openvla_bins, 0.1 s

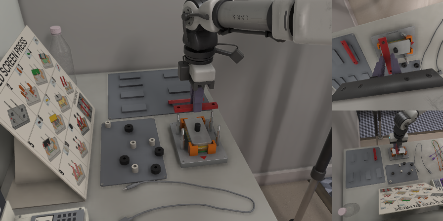R 74 -15 752, 0 82 57, 16 56 -81, 17. Base. Camera 1268, 0 -82 -57

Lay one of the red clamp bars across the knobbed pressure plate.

128 129 129 128 128 128 24 128 128 128
